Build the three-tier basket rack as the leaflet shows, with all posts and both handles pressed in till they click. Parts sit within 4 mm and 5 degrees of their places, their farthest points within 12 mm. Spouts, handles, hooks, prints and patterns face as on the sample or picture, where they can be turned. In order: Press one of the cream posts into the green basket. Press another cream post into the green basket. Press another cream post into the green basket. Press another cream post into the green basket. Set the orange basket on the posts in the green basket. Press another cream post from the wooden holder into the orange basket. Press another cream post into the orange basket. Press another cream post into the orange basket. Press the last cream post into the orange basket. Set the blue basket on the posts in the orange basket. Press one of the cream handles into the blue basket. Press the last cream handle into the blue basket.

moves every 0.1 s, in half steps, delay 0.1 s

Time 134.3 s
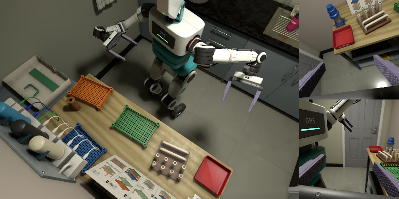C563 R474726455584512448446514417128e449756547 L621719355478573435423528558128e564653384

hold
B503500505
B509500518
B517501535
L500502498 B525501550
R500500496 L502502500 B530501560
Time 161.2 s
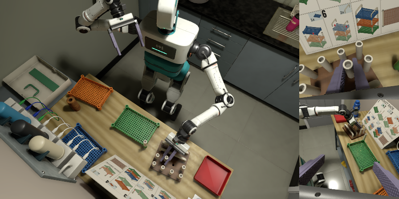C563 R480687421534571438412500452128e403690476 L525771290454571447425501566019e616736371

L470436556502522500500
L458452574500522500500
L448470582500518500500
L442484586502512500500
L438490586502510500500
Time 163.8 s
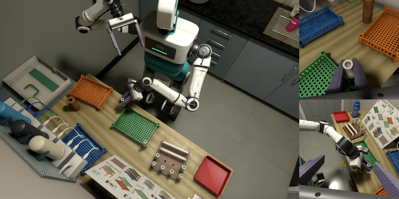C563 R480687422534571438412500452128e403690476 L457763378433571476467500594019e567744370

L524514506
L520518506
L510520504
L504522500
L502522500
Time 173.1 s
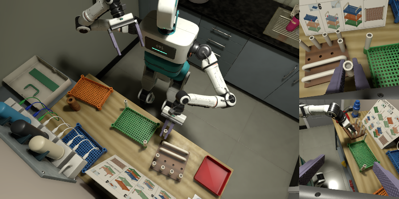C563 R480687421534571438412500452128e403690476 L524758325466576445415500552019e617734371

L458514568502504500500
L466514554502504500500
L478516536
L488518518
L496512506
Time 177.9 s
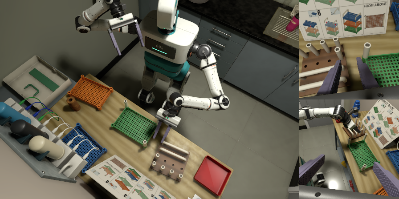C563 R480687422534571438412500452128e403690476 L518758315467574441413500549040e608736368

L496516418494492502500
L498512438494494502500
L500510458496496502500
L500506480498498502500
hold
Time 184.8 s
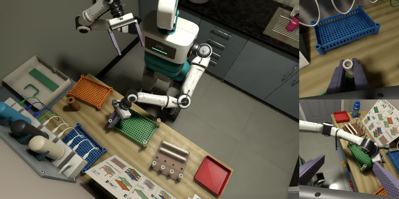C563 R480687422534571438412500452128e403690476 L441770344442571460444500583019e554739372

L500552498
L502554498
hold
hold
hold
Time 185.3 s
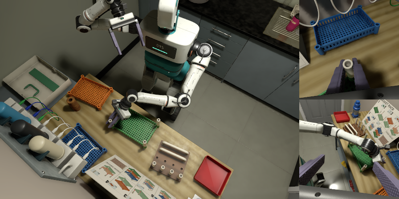C563 R481687422534571438412499452128e403690476 L441770344442571460444501583019e553739373

R480514494502500500460 L502528498504498498500
R464528496502502500460 L500506500502498500521
R446540498500510498460 L500500500
R432550502500518500500 L500496500
R422560504500522500460 L504482502
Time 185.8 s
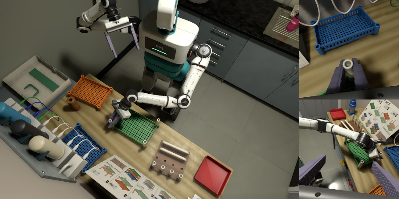C563 R472694422531571436410500456111e401697484 L441770344442571460443500582027e554739372

R418564502500522500460 L506464506
R424558504500522500460 L510452508
R432552504500520502467 L512448508
R432554502502518502500e567436654 L522446504
R426558502500518500500e584424632 L538444498500498500500
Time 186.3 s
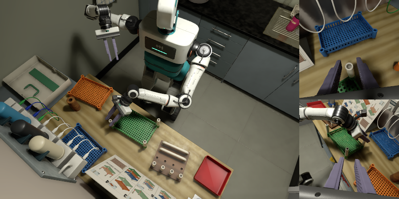C563 R451710422518571432403500475028e406702521 L444759346442571460443500582040e554736370

R418558504500520500500 L554440492500496500500
R414560504500522500500 L566434488500494500500
R414564502500522500500 L574434484500492500500
R414566502500522500500 L580436478500490498500
R412566502500522500500 L586444470500486498500e544484482
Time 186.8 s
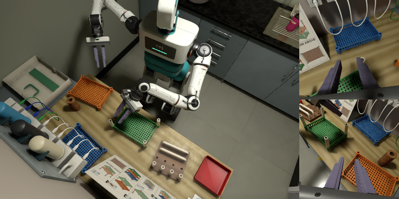C563 R428727423505571430400501493028e423688544 L461741343444570457439500579040e563730364

R414566502500522502500 L588456458500484500500
R414566502500522502500 L590470452502480500500
R414564500500522500500 L594478448500476498500
R414564500500522500500 L596486450500474498500
R416566502502524500500 L600488454500472500500e570478492
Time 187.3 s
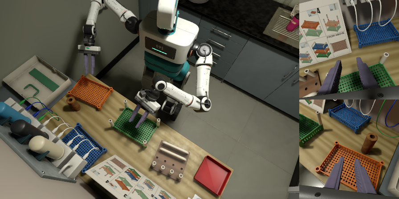C563 R404745423491571430401500513028e424686544 L486731331453571447426500567040e578727360

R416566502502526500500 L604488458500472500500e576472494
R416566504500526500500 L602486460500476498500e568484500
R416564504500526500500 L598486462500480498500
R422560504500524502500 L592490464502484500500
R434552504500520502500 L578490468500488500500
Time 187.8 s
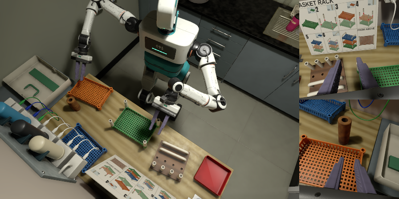C563 R381763424475571434407500536028e417690538 L514728320466570438413500549040e597723360

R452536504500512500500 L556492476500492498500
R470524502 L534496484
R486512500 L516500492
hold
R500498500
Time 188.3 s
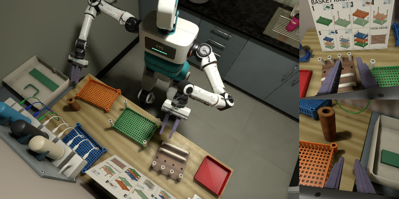C563 R372771424471571436409500542028e413695534 L525726315469571437411500545040e608722362

hold
R506498498
R520498494
R534500492500502500500
R550500488
R554500486
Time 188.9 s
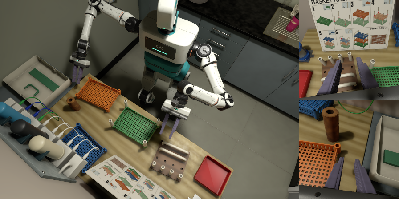C563 R376770423470571436410500543028e414695534 L525726315469571437410501544040e607722362

R544498486
R530500490
R514502496500500500500
R504500500
hold
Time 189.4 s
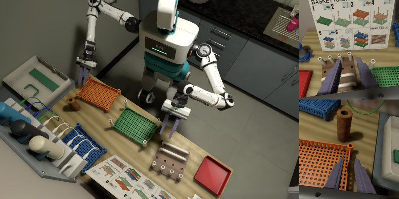C563 R386770420470571436410500543028e413696533 L525726315469571437410501544040e607722362

hold
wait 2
R500502502
hold
hold
R498518496
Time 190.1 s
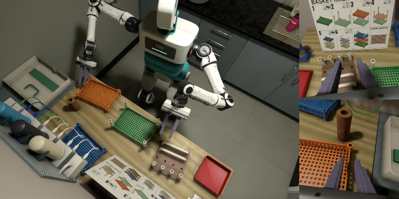C563 R386770421470571436410500543028e413696534 L525726315469571437410501544040e607722362

R498536492
R496548490 L500500500
R494550490
R496540492
R498526494
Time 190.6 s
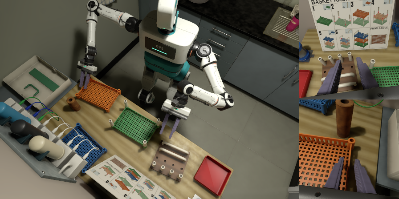C563 R385781418470571436410500543028e411701530 L525726315469571437410501544040e608722362

R500512498
hold
hold
R500500500500500500472
hold
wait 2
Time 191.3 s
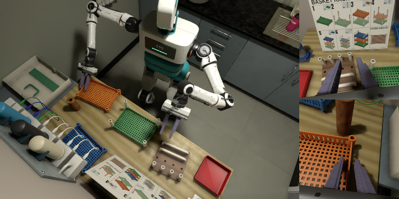C563 R385783418470571436410500543028e410702528 L525726315469571437410501544040e608722362

hold
hold
R500498500
R500482500
R500466498
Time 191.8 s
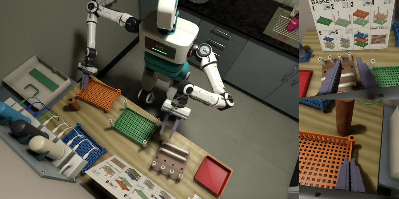C563 R385783418470571436410500543003e410702528 L525726315469571437410501544040e608722362

R508454492
R520446482
R532434470
R542428462
R548424458
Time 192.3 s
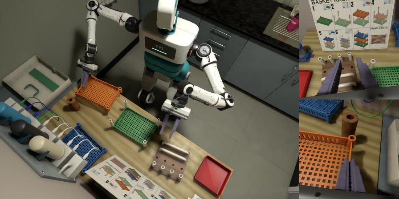C563 R390768413469571437410499543003e410701529 L525726315469571437410501544040e608722362

R550424454498502500500
R554428452
R558434450e474530434
R566448446500502498500
R572464444498504498500
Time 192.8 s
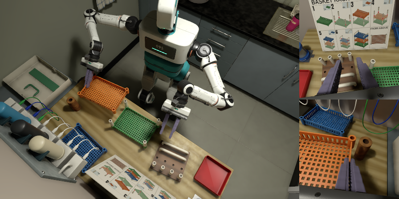C563 R405748400468571437410499544003e405708517 L525726315469571437410501544040e607722362

R578484442498506500500
R580494440498506500500
R582498440500506498500
R580496440500504498500
R580494438498504498500e530508378
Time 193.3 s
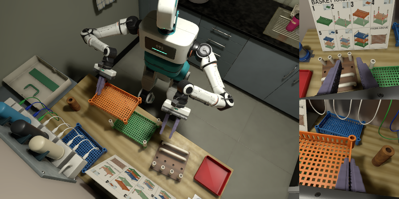C563 R427745384465571439413499550003e403719483 L525726315469571437410501544040e607722362

R580496440e538502388
R572500450e538496410
R558504460498500498500e530482434
R536508474e520480460
R520514488e510492484
